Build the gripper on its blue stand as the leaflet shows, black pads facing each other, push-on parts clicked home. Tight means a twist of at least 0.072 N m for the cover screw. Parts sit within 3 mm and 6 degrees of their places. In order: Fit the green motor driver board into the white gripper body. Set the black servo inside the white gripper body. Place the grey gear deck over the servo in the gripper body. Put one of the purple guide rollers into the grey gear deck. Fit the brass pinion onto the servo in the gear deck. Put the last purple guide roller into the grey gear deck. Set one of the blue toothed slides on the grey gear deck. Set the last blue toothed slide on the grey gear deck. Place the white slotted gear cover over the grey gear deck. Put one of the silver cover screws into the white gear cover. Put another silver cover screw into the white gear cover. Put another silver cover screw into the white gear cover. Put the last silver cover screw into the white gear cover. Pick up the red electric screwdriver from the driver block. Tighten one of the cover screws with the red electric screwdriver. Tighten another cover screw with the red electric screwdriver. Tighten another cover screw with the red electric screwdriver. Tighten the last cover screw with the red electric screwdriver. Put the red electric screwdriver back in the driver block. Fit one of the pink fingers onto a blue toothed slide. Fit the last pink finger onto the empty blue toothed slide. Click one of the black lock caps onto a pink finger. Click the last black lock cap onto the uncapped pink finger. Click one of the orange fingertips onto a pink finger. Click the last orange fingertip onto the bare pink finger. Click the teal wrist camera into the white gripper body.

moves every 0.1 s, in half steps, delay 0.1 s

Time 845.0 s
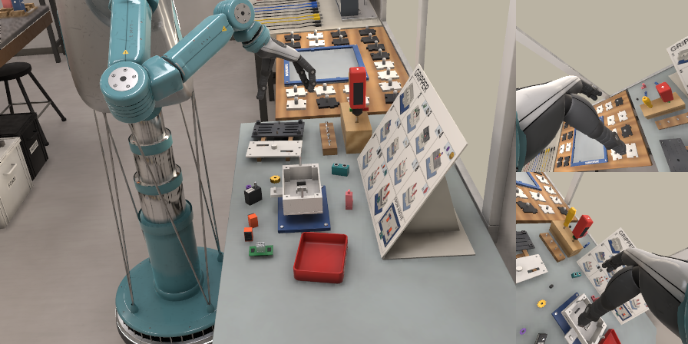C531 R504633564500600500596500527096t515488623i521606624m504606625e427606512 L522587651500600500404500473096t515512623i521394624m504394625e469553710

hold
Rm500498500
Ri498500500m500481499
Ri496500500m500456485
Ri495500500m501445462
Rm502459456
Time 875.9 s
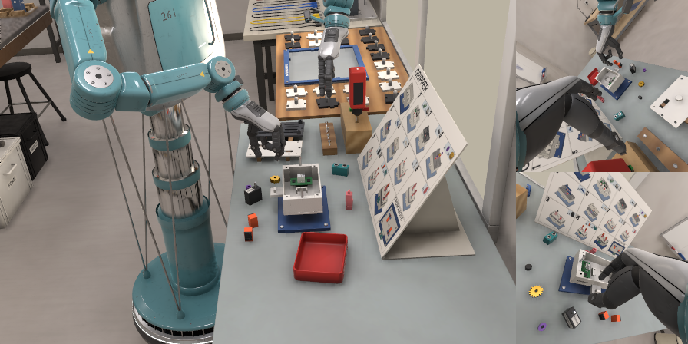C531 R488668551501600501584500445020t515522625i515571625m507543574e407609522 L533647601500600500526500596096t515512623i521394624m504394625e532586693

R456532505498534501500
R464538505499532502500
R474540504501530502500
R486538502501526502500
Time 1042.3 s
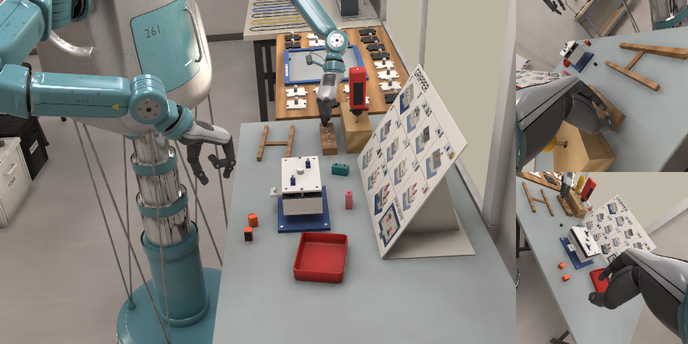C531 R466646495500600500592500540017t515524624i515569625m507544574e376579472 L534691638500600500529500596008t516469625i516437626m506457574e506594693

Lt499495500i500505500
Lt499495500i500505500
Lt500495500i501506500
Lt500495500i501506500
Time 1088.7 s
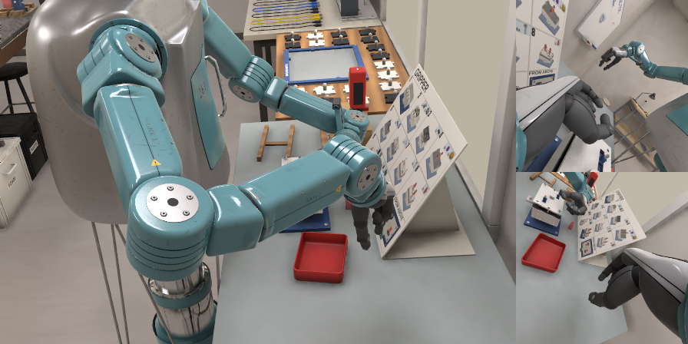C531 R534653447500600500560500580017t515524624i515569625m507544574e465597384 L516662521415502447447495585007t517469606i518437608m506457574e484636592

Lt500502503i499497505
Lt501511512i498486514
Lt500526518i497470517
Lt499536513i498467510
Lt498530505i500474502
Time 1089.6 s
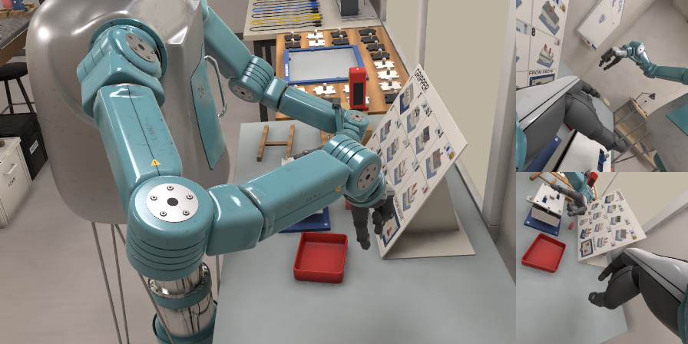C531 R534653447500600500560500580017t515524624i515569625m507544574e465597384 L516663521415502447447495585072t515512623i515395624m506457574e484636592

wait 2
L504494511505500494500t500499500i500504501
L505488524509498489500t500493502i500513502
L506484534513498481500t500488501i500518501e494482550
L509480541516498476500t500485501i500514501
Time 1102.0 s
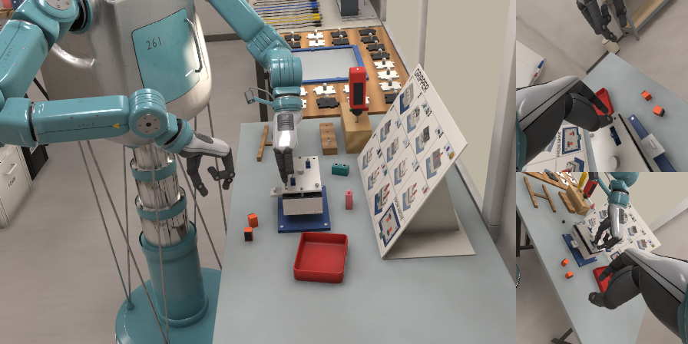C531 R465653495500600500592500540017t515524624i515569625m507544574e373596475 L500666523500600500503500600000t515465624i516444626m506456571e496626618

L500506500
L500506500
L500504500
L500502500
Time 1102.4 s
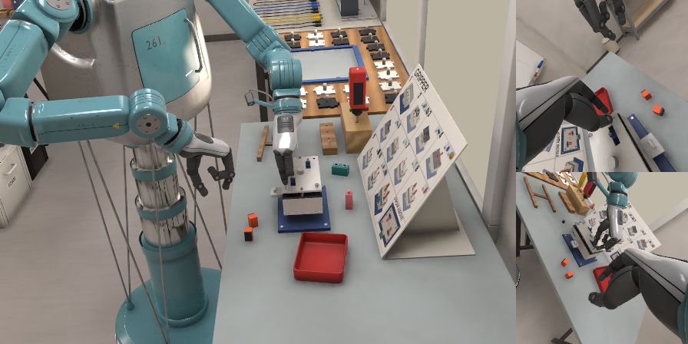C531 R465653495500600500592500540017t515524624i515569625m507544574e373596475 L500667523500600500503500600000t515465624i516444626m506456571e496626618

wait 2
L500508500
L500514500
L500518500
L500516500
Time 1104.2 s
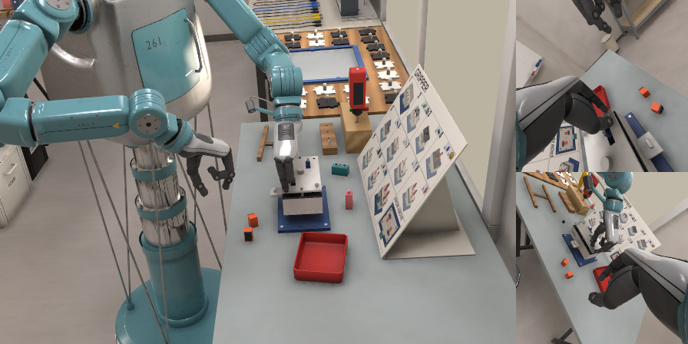C531 R465653495501600500592500540017t515524624i515569625m507544574e373596475 L500672523500600500503500600007t515470624i516440626m506456571e495627618

hold
L500482500
L501464502t500505501i499495500m500500501
L504460513502498499500t500503501i499494500m500500502
L508468531502496499500t500501501
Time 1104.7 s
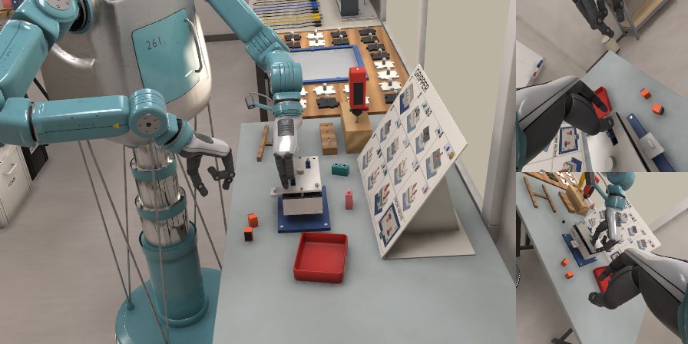C531 R465653495501600500592500540017t515524624i515569625m507544574e373596475 L500667523500600500503500600011t515473624i515437626m506456572e496626619

L515476554500494500500t500499500i500498500m500500502
L521486575500492500500
L526494590500492500500
L528498598501490502500
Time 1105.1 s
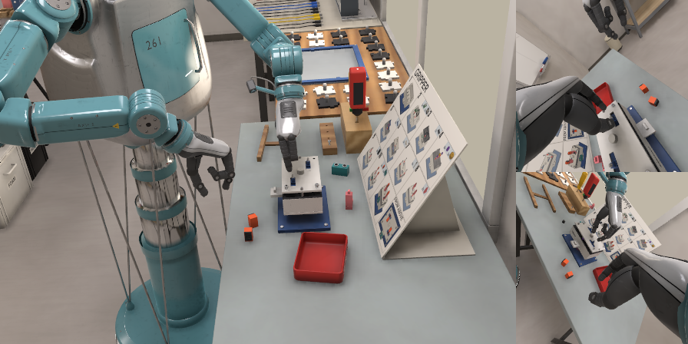C531 R465653495501600500592499540017t515524624i515569625m507544574e373596475 L504662536501600500498500600012t515472625i515434626m506456574e500629633

L531502601501490502500
L534508603500490500500
L535512600500492500500
L535516600501492502500
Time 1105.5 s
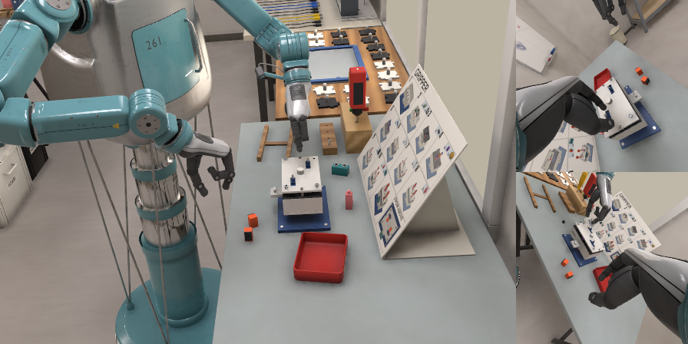C531 R465653495501600500592499540017t515524624i515569625m507544574e373596475 L511663558501600499490501600012t515472624i515434626m506456574e501629655

L536520598501492502500
L536524598502492499500
L538526597502492499500
L538530595500492500500
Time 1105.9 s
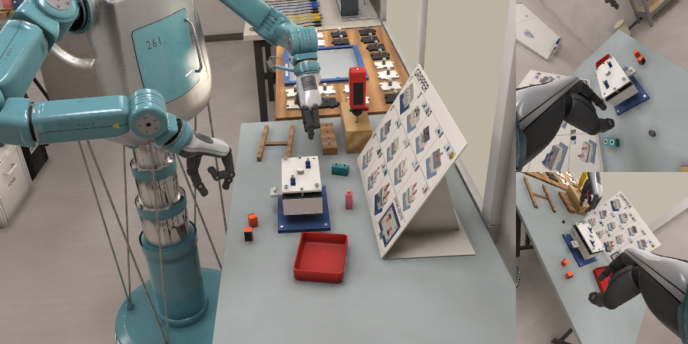C531 R465653495501600500592499540017t515524624i515569625m507544574e373596475 L518667576501600500485500599012t515472624i515434626m506456574e500626670

L539536593501492502500
L538538589502494501500
L535540579502496499500
L531542566500496500500
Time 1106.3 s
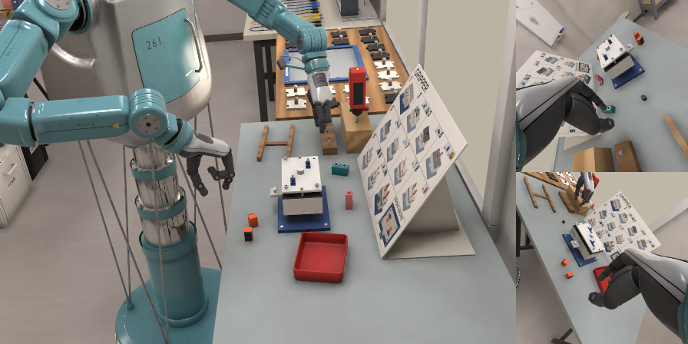C531 R465653495501600500592499540017t515524624i515569625m507544574e373596475 L528675598500600500480500598012t515472624i515434626m506456574e496617688

L526540551500496500500
L519538534
L510536518
L502530506
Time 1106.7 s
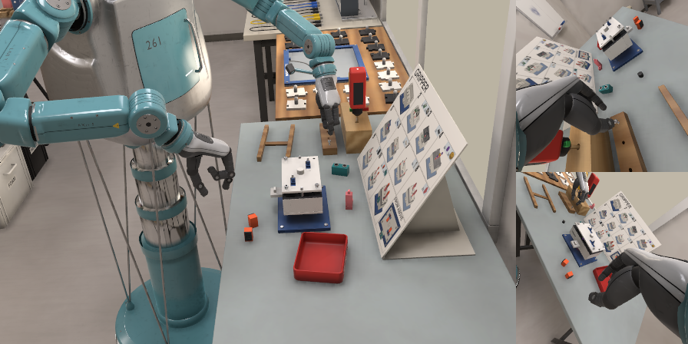C531 R465653495501600500592500540017t515524624i515569625m507544574e373596475 L533684608500600500478500598012t515472624i515434626m506456574e495616691

L498518501
hold
L500502500
hold
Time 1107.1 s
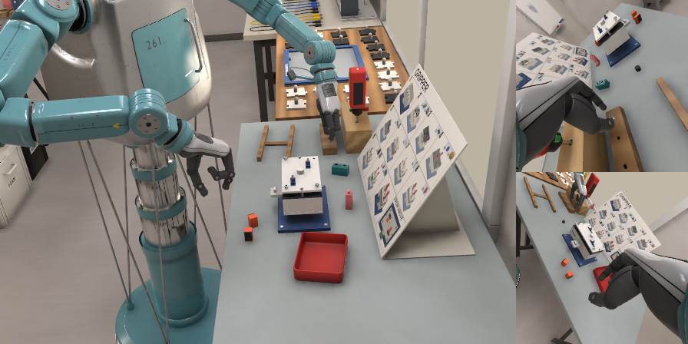C531 R465653495501600500592500540017t515524624i515569625m507544574e373596475 L533687608500600500478500598012t515472624i515434626m506456574e494617690

L500502500
L500512500
L500524500500498500500
L500522500
L500514500
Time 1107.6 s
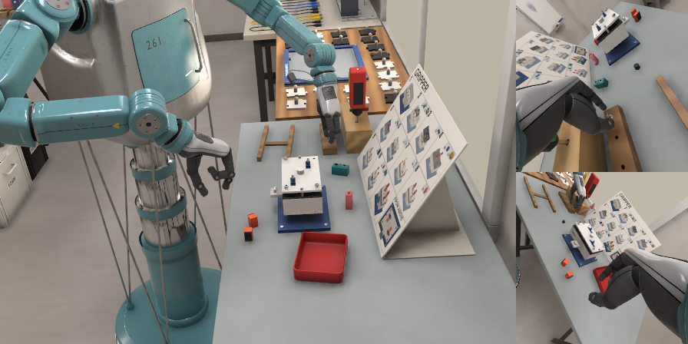C531 R465653495501600500592500540017t515524624i515569625m507544574e373596475 L533690608500600500477500597012t515472624i515434626m506456574e494619689

L500506500
hold
hold
Lt500497500i500504500
Lt500495500i500506500
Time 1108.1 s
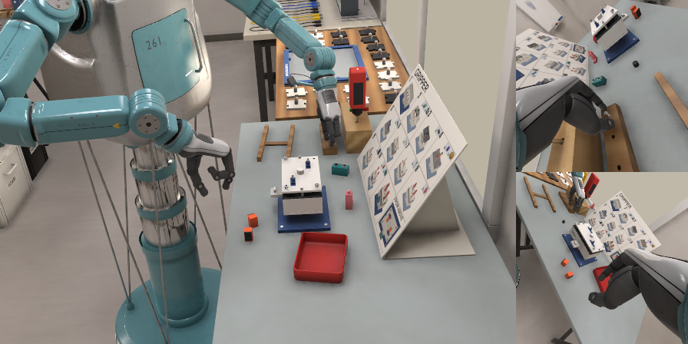C531 R465653495501600500592500540017t515524624i515569625m507544574e373596475 L533691608500600500477500597012t515472624i515434626m506456574e494619689

Lt500495500i500506500
Lt500495500i501507500
Lt500495500i501507500
Lt500495500i501507500
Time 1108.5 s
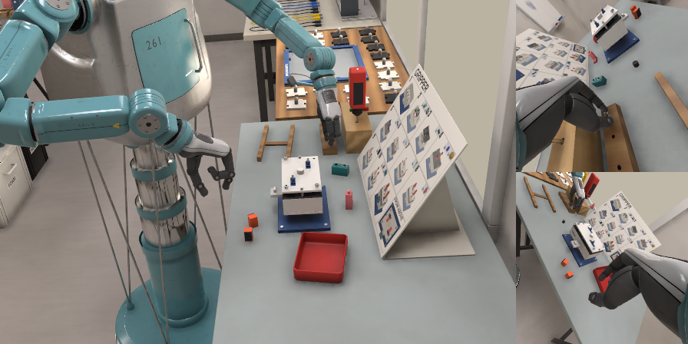C531 R465653495500600500592500540017t515524624i515569625m507544574e373596475 L533691608500600500477500597002t515466624i516442626m506456574e494619689

Lt500497500
Lt500498499i501505498m500500499
Lm500500498
Li500503499m500500497
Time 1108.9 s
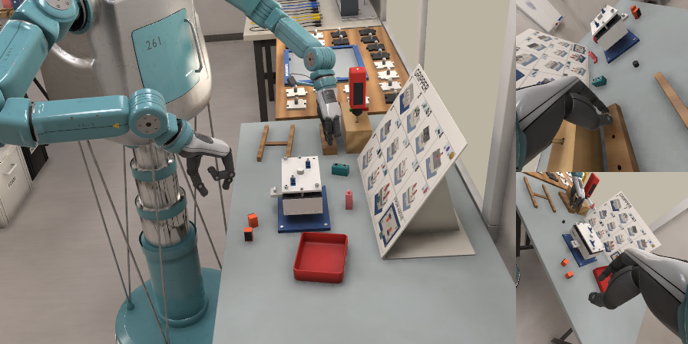C531 R465653495500600500592500540017t515524624i515569625m507544574e373596475 L533691608500600500477500597000t515466625i516445626m506456574e494619689

Li500502499
hold
hold
L500490500
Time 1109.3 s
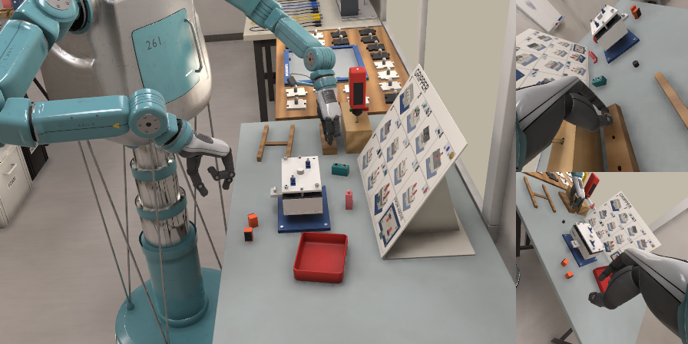C531 R465653495500600500592500540017t515524624i515569625m507544574e373596475 L533691608500600500477500597000t515466624i516445626m506456571e494619689

L500482500
L500478500
L500476500
L499470498500502500500
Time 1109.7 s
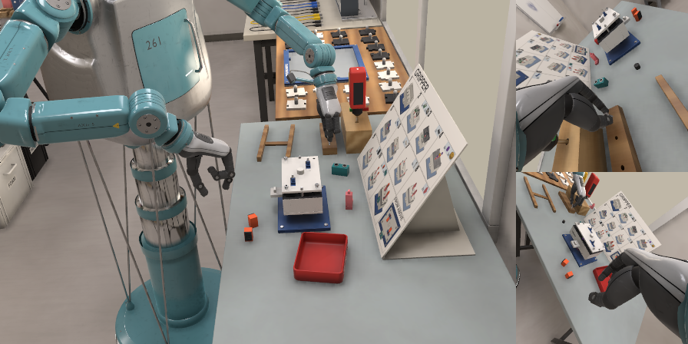C531 R465653495501600500592500540017t515524624i515569625m507544574e373596475 L533688608500600500477500597000t515466624i516445626m506456571e494617691

L498464492
L492458473501504498500
L486456454501506496500
L479454431501508496500t501497499m500500499
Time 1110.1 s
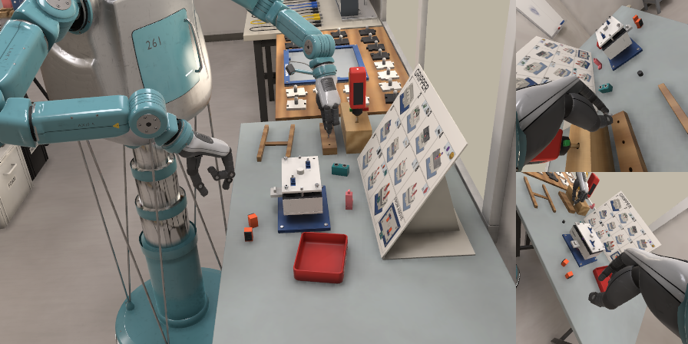C531 R465653495500600500592500540017t515524624i515569625m507544574e373596475 L532679605502600501479500598000t515465624i516445626m506456571e496616690

L474454416501510496500
L474456408501510496500
L475458405499512498500
L474458403500514500500
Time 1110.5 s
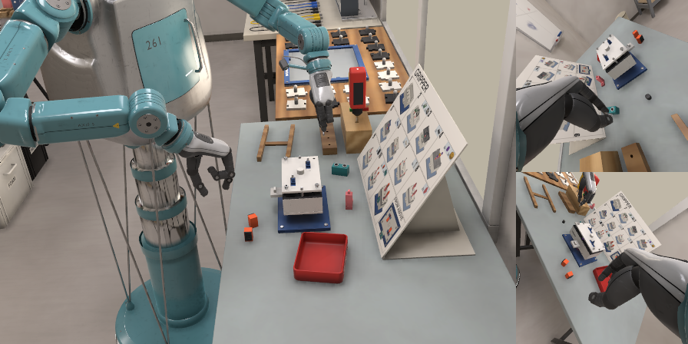C531 R465653495500600500592500540017t515524624i515569625m507544574e373596475 L526670587505600501486500599000t515465624i516445626m506456570e500622676

L476460403501514502500
L478464408499512504500
L482470415499512504500
L486480427499512504500
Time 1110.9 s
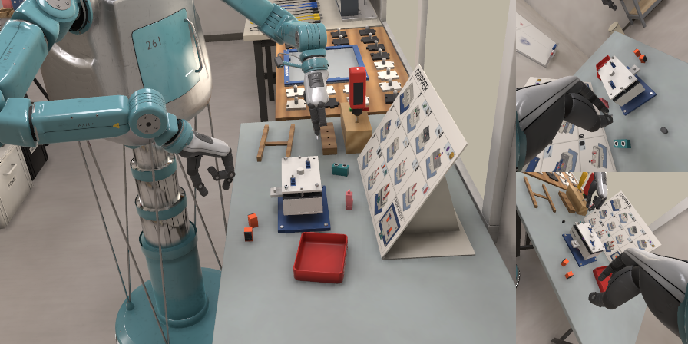C531 R465653495500600500592500540017t515524624i515569625m507544574e373596475 L521662567503600501496500600000t515465624i516445626m506456570e505625657

L487488439499510504500
L491506457499506502500
L496520474499504502500
L498528488
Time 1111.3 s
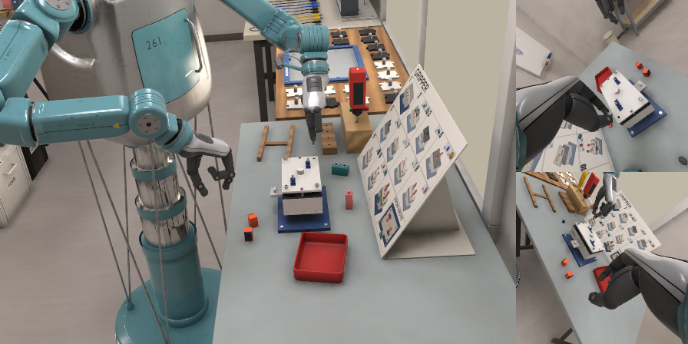C531 R465653495500600500592500540017t515524624i515569625m507544574e373596475 L518661555500600500502500600000t515465624i516445626m506456570e506625647

L499528496
L500520500
hold
hold
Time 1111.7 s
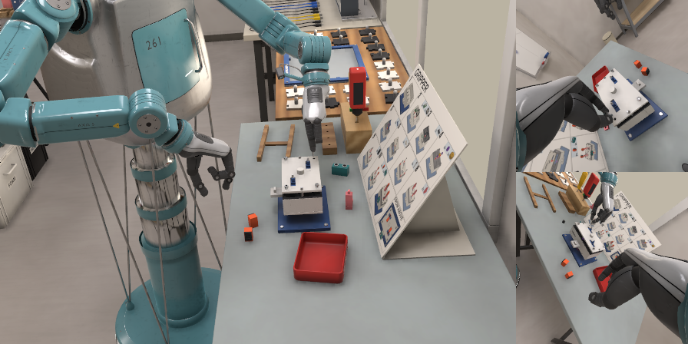C531 R465653495501600500592500540017t515524624i515569625m507544574e373596475 L518666554500600500503500600000t515465624i516445626m506456570e504626647

hold
L502504499511500496500
L501506498524500495500
L500506494528500496500
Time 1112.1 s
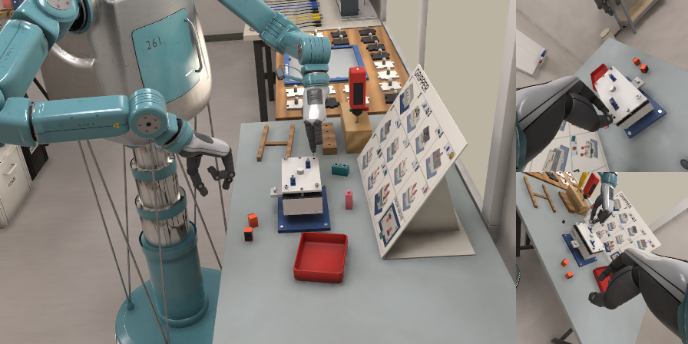C531 R464653495500600500592500540017t515524624i515569625m507544574e373596475 L518667554502600508503492600000t515465624i516445626m506456570e505625643

L501508496526500496500
L499504498516500497500
hold
hold
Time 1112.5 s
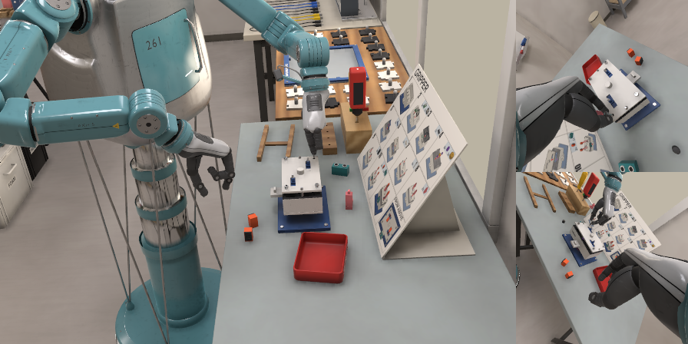C531 R465653495500600500592500540017t515524624i515569625m507544574e373596475 L518667554504598520503480598000t515465624i516445626m506456570e506623638

hold
L500502500501500502500
L500504500499500502500
L500504500499500502500
L500504500
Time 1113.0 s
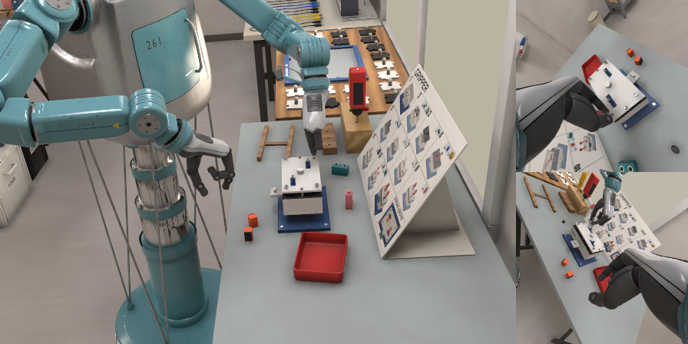C531 R465653495501600500592500540017t515524624i515569625m507544574e373596475 L518668554503598520503480598000t515465624i516445626m506456570e506623638

L500504500
L500504500
hold
hold
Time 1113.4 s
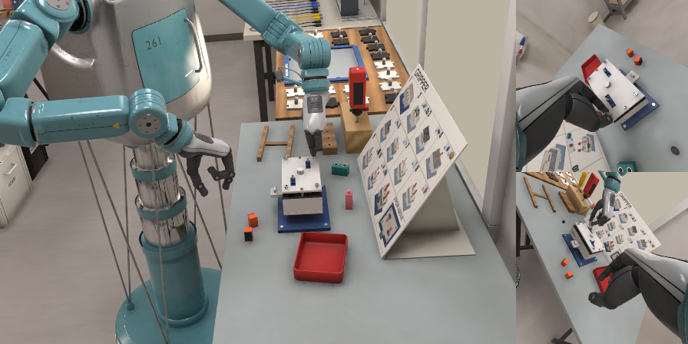C531 R465653495501600500592500540017t515524624i515569625m507544574e373596475 L518669554502598520503480598000t515465624i516445626m506456570e506623638

hold
L500508500
L500514500
L500514500
Lt500498500
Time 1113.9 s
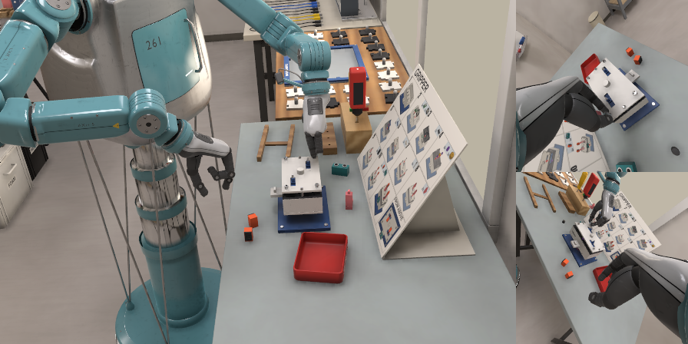C531 R465653495500600500592500540017t515524624i515569625m507544574e373596475 L518671554502598520503480598000t515465624i516445626m506456570e506624638

Lt500499500i500501500
L500502500t500501500i500499500
Li500498500
Lt500502500i499497500
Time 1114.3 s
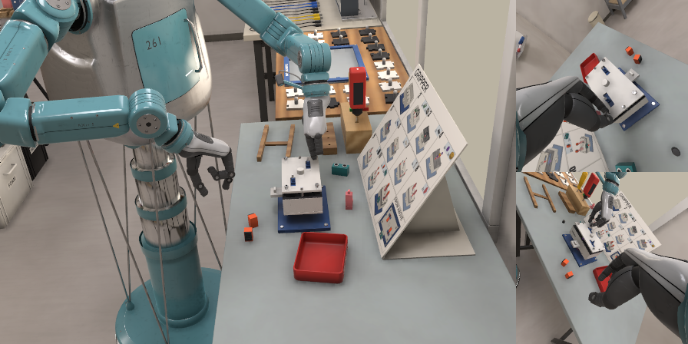C531 R464653495501600500592500540017t515524624i515569625m507544574e373596475 L518671554502598520503480598000t515466624i516446626m506456570e506624638

Lt500502500i499496500
Lt500503500i499495501
Lt500502500i499494501
Lt500499500i499494501
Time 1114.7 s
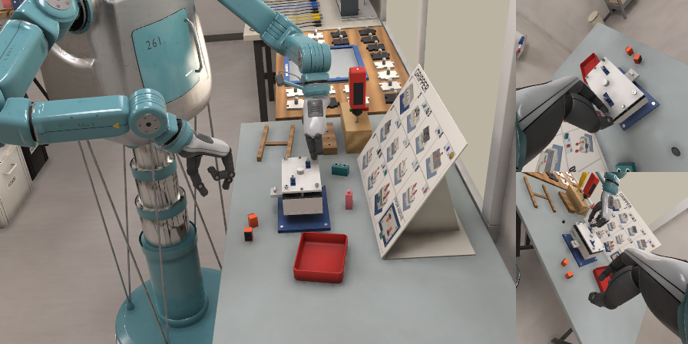C531 R464653495501600500592500540017t515524624i515569625m507544574e373596475 L518671554502598520503480598004t515469624i516444625m506456570e506624638

Li499494501
Li499494501
Li499494501
hold
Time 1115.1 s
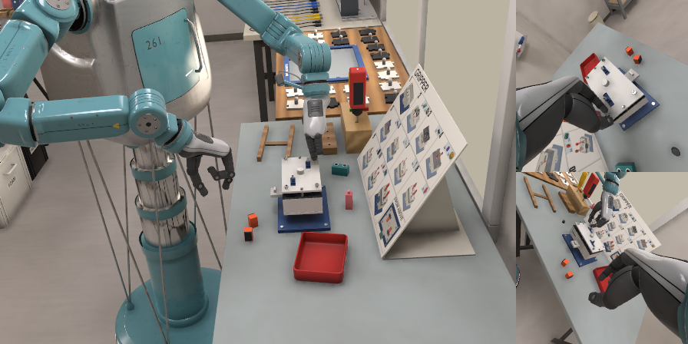C531 R464653495501600500592500540017t515524624i515569625m507544574e373596475 L518671554502598520503480598004t515467624i516442625m506456570e506624638

Li499494501
Li499494501
L499496498i499493502
L499468498
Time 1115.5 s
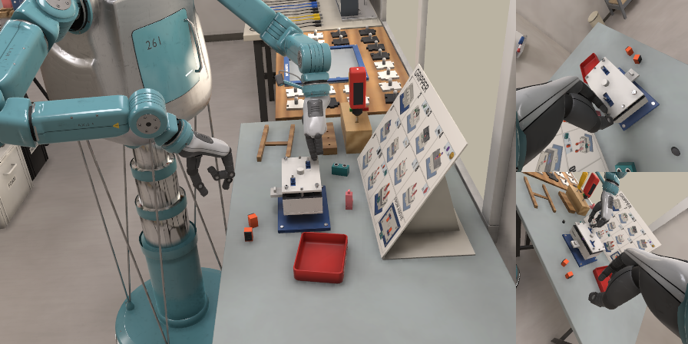C531 R464653495501600500592500540017t515524624i515569625m507544574e373596475 L518671554502598520503480598004t515467624i516441625m506456570e506624638

L500440500
L500452500i500500499m500500502
L500482500t500501500i500502499
Li500503499m500500502
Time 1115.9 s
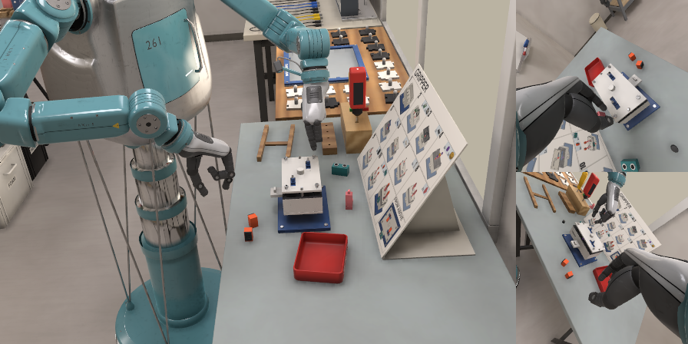C531 R464653495501600500592500540017t515524624i515569625m507544574e373596475 L518663554503598520503480598006t515467624i515436626m507456571e508622637

Lm500500502
Li500501500
Lt500505501i500494501m499500505
Lt500518502i499480502m499495523
Lt500533501i505467501m498472544
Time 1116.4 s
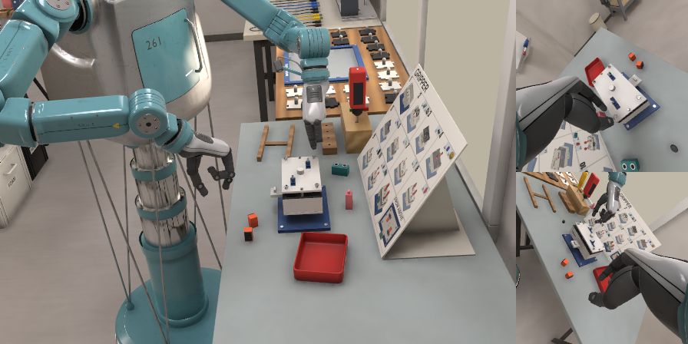C531 R465653495500600500592500540017t515524624i515569625m507544574e373596475 L518662554502598520503480598016t515474626i515431627m507457581e508621637

Lt500536498i508465498m498452545
Lt500527496i507476496m500450526
Li505488497m503465507
Lm502480500
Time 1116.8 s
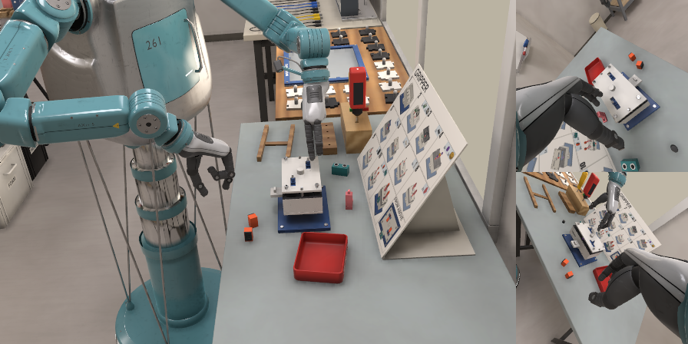C531 R465653495501600500592500540017t515524624i515569625m507544574e373596475 L518662554502598520503480598094t515510623i522397625m505404625e508621637

hold
hold
hold
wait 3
L510492520t500494502i500502501m500502500
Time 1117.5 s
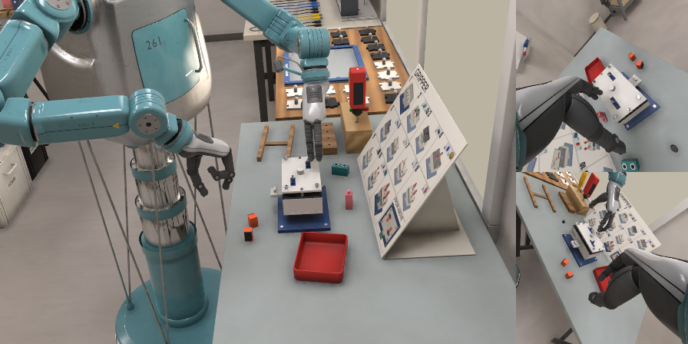C531 R465653495501600500592500540017t515524624i515569625m507544574e373596475 L518662554502598520503480598096t515512623i524394624m506394625e508621637

L521482542498500501500t500487502i500507501m500507500
L531474561496500501500t500483501i500511501m500512500
L538466576494500502500i500513500m500512500
L543460585494500500500t500490500i500511500m501512500
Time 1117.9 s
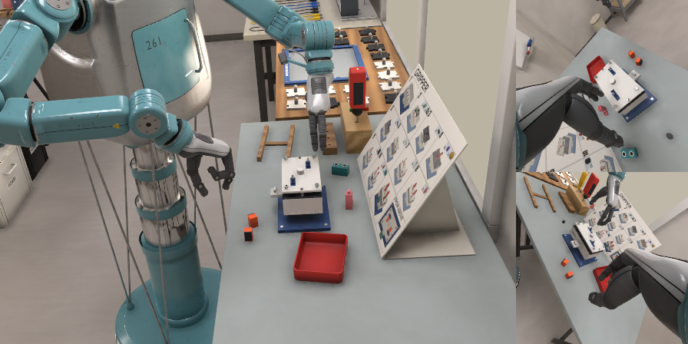C531 R465653495501600500592499540017t515524624i515569625m507544574e373596475 L522659562502598518503481598084t515500625i524402626m506401625e509620645

L546458588494500500500t500495500i500512500m501512500
L547456590494500502500t500495500i500501500m500501500
L547456590492500502500t500495500i500499500m500499500
L547456590492502502500t500498500i500503500m500504500
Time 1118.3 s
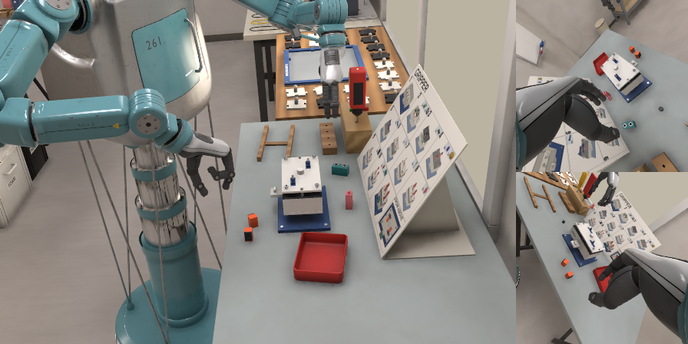C531 R465653495501600500592499540017t515524624i515569625m507544574e373596475 L534649582502599513503487599062t515490624i524413626m507413625e511614667

L547456590492502502500i500503500m500504500
L548458588492500502500
L547462586492500500500i500502500m500502500
L543470577492500500500t500499500i500501500m500501500
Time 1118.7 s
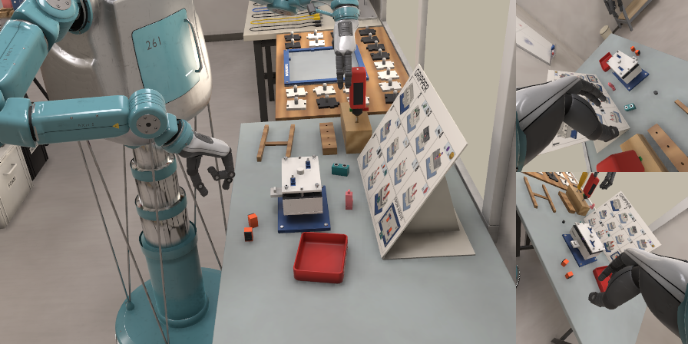C531 R465653495501600500592499540017t515524624i515569625m507544574e373596475 L544639601501600506504494600058t515488624i524416626m507416625e510606681

L538478568494500500500t500501500i500502500m500502500
L529490554496500501500m500501500e492476530
L523502541496500501500t500501500
L513516523
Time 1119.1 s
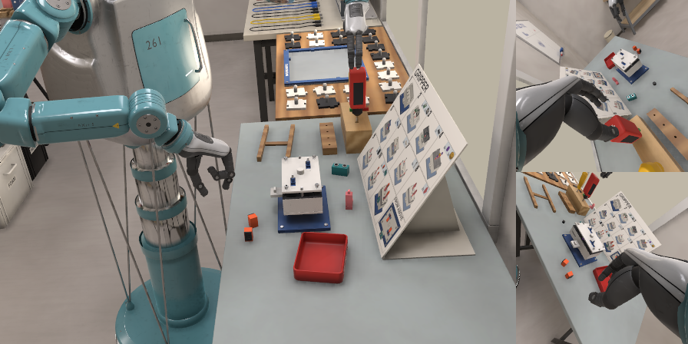C531 R464653495501600500592499540017t515524624i515569625m507544574e373596475 L552636614500600501504499600056t515489624i524418626m507417625e508601688

L504526507
L500520500
hold
hold
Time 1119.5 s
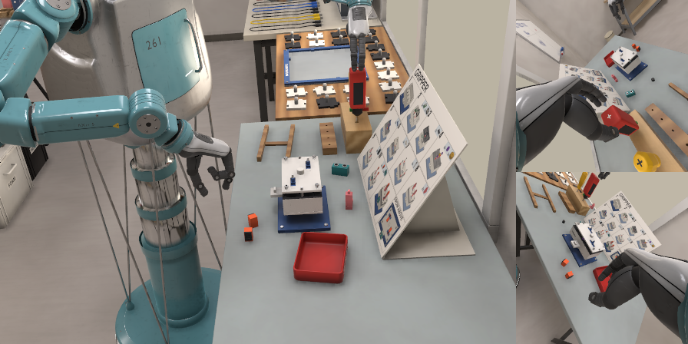C531 R465653495500600500592500540017t515524624i515569625m507544574e373596475 L553640616500600500504500600056t515489624i524418626m507418625e507602688

hold
L502522499500490500500
L502542501500482500500
L502544501500486500500
